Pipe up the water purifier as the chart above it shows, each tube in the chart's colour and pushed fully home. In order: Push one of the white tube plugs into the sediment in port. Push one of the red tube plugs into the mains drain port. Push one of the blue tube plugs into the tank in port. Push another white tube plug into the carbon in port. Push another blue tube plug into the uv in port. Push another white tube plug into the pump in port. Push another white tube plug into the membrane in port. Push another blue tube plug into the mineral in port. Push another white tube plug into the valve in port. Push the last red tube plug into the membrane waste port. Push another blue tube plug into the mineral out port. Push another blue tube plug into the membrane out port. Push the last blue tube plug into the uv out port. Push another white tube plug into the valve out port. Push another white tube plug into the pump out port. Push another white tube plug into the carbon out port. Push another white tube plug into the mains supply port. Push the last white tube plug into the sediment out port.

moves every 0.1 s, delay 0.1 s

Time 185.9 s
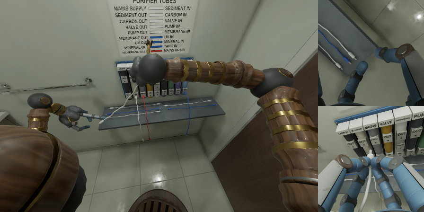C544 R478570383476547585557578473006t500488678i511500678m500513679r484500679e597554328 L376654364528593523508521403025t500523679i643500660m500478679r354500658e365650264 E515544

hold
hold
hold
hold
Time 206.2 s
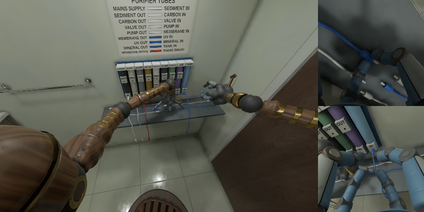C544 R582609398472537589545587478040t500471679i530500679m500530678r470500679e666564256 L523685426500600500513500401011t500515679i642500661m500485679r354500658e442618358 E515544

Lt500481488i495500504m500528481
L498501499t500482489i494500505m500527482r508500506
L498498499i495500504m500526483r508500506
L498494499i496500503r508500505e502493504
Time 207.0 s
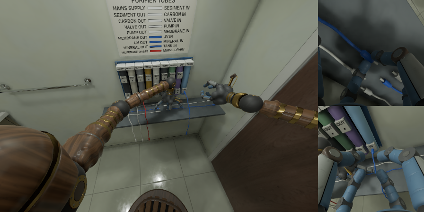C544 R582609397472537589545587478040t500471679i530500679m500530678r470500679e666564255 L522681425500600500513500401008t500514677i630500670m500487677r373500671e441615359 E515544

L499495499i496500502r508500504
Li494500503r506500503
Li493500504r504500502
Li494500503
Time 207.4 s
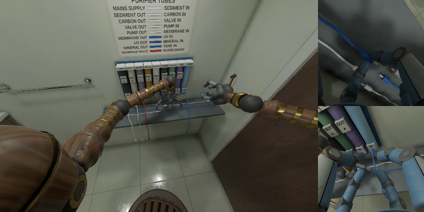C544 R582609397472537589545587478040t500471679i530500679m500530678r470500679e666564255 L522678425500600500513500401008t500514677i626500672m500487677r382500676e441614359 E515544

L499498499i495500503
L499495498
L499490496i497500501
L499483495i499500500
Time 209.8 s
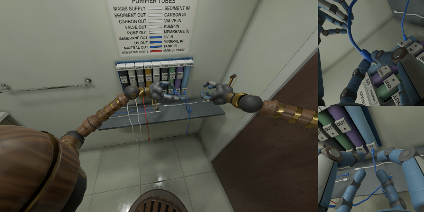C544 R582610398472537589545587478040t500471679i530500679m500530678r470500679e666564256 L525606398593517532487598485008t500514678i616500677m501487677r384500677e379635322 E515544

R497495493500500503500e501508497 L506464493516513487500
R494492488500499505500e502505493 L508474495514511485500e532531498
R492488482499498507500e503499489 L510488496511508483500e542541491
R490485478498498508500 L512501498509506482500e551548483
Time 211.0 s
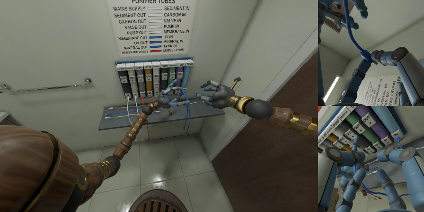C544 R566601382456530585516595475040t500471679i530500679m500530678r470500679e668574247 L538611398582445515553584515007t500514678i616500677m501487677r384500677e430674299 E515544

R477516510499498507500 L504516502499498492500
R482512506499499505500 L502507500
R488507503500500503500
R493503501 L498498499499500500500
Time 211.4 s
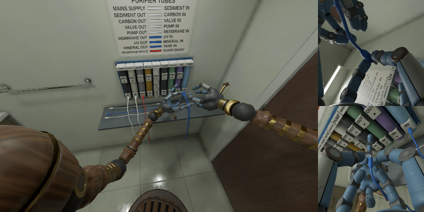C544 R556608386451527583506596473040t500471679i530500679m500530678r470500679e665588255 L541620399575436518562577515007t500514678i616500677m501487677r384500677e437675296 E515544

hold
L499499499
Lt501482489m496525484
hold
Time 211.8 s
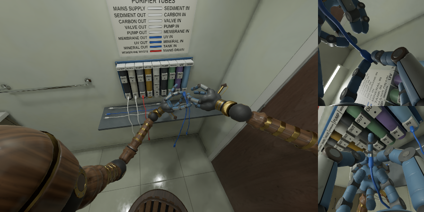C544 R555609387451526583505596473040t500471679i530500679m500530678r470500679e664591256 L541619399575436518562577515007t500514678i616500677m501487677r384500677e437676296 E515544

hold
hold
hold
R499499499
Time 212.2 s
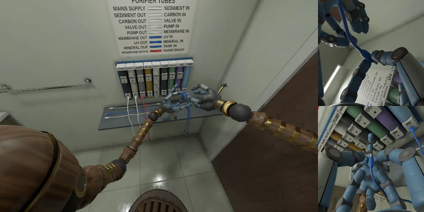C544 R555609387451526583505596473040t500471679i530500679m500530678r470500679e664591256 L541619399575436518562577514007t500514678i616500677m500487678r384500677e437676296 E515544

Lt501481488
R499499499
hold
hold
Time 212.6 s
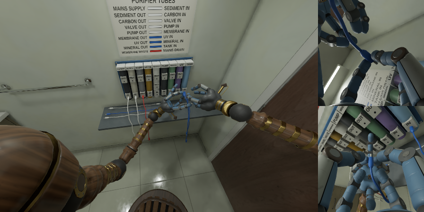C544 R555609387451526583505596473040t500471679i530500679m500530678r470500679e664591256 L541619399575436518562577515007t500514678i616500677m500487678r384500677e437676296 E515544

hold
hold
hold
hold
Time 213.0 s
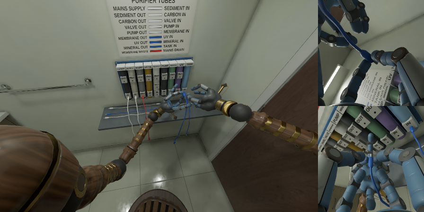C544 R555609387451526583505596473040t500471679i530500679m500530678r470500679e664591256 L541619399575436518562577514007t500514678i616500677m500487678r384500677e437676296 E515544

hold
hold
hold
hold
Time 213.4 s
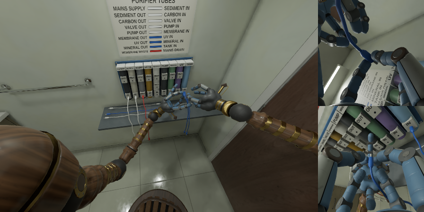C544 R555609387451526583505596473040t500471679i530500679m500530678r470500679e664591256 L541619399575436518562577515007t500514678i616500677m500487678r384500677e437676296 E515544

hold
hold
hold
hold
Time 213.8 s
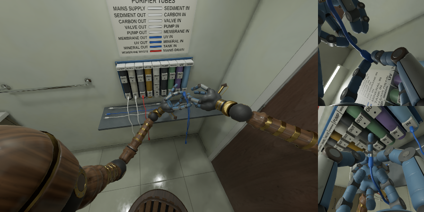C544 R555609387451526583505596473040t500471679i530500679m500530678r470500679e664591256 L541619399575436518562577515007t500514678i616500677m500487678r384500677e437676296 E515544

hold
hold
hold
hold
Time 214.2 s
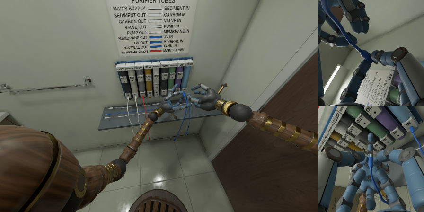C544 R555609387451526583505596473040t500471679i530500679m500530678r470500679e664591256 L541619399575436518562577514007t500514678i616500677m500487678r384500677e437676296 E515544

hold
hold
hold
hold
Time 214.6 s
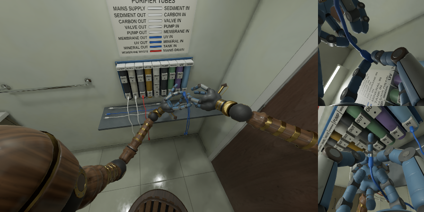C544 R555609387451526583505596473040t500471679i530500679m500530678r470500679e664591256 L541619399575436518562577515007t500514678i616500677m500487678r384500677e437676296 E515544

hold
hold
hold
Lt501481488m496524484
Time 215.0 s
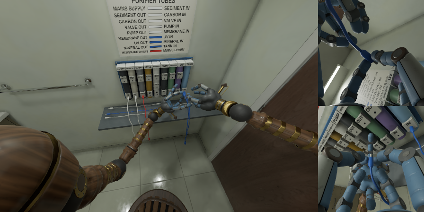C544 R555609387451526583505596473040t500471679i530500679m500530678r470500679e664591256 L541619399575436518562577515007t500514678i616500677m500487678r384500677e437676296 E515544

Lt501481488
Lt501481488
Lt501481488
Lt501481488
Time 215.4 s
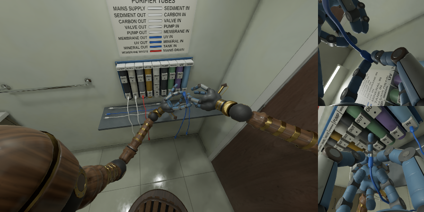C544 R555609387451526583505596473040t500471679i530500679m500530678r470500679e664591256 L541619399575436518562577514007t500514678i616500677m500487678r384500677e437676296 E515544

Lt501481488
Lt501481488
Lt501481488
Lt501481488
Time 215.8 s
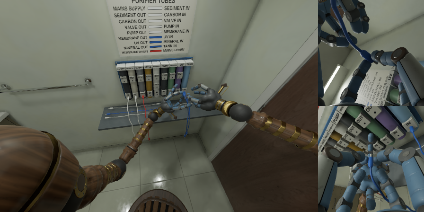C544 R555609387451526583505596473040t500471679i530500679m500530678r470500679e664591256 L541619399575436518562577515007t500514678i616500677m500487678r384500677e437676296 E515544

Lt501481488
Lt501481488
Lt501481488
Lt501481488
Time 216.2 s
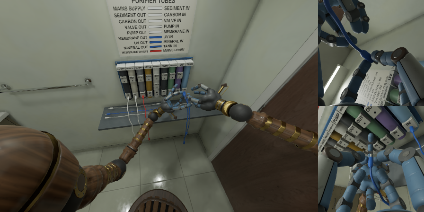C544 R555609387451526583505596473040t500471679i530500679m500530678r470500679e664591256 L541619399575436518562577515007t500514678i616500677m500487678r384500677e437676296 E515544

Lt501481488
hold
hold
hold
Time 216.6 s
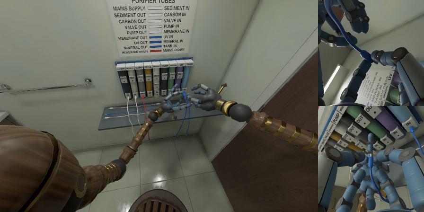C544 R555609387451526583505596473040t500471679i530500679m500530678r470500679e664591256 L541619399575436518562577514007t500514678i616500677m500487678r384500677e437676296 E515544

hold
hold
hold
hold
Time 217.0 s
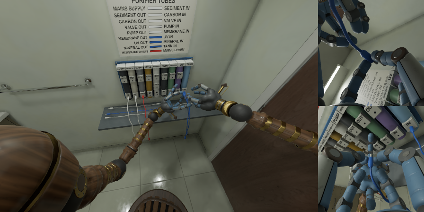C544 R555609387451526583505596473040t500471679i530500679m500530678r470500679e664591256 L541619399575436518562577515007t500514678i616500677m500487678r384500677e437676296 E515544

hold
hold
hold
hold
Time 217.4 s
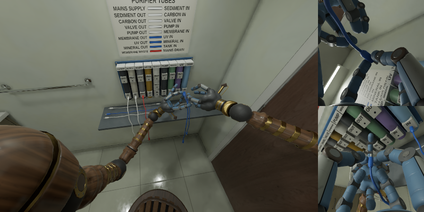C544 R555609387451526583505596473040t500471679i530500679m500530678r470500679e664591256 L541619399575436518562577515007t500514678i616500677m500487678r384500677e437676296 E515544

hold
hold
hold
hold
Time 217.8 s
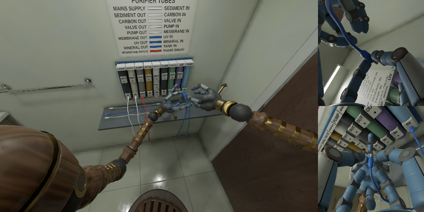C544 R555609387451526583505596473040t500471679i530500679m500530678r470500679e664591256 L541619399575436518562577514007t500514678i616500677m500487678r384500677e437676296 E515544

hold
hold
hold
hold
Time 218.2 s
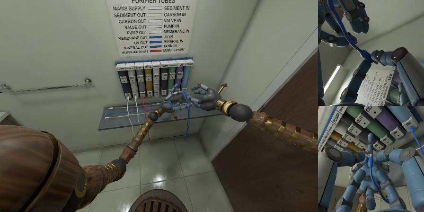C544 R555609387451526583505596473040t500471679i530500679m500530678r470500679e664591256 L541619399575436518562577515007t500514678i616500677m500487678r384500677e437676296 E515544

hold
hold
hold
hold
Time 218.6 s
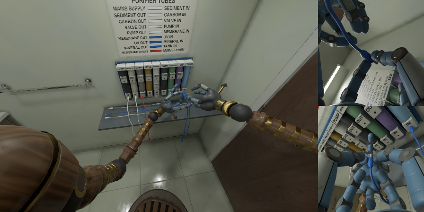C544 R555609387451526583505596473040t500471679i530500679m500530678r470500679e664591256 L541619399575436518562577515007t500514678i616500677m500487678r384500677e437676296 E515544

hold
hold
hold
hold
